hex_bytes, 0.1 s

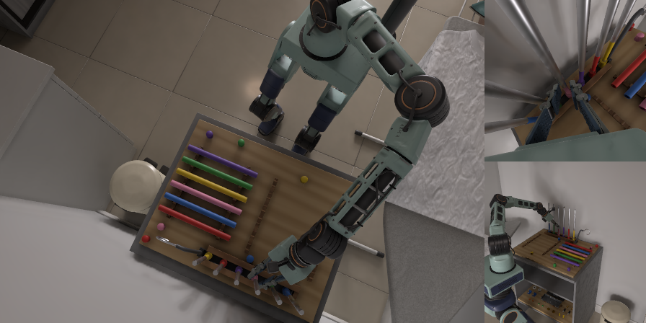R 38 970 -113, -52 76 -38, -59 0 80, 23. Base. Camera 1100, -1 97 22, 100 1 0

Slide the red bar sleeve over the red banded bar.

7D18077CD800800800D4A800800800
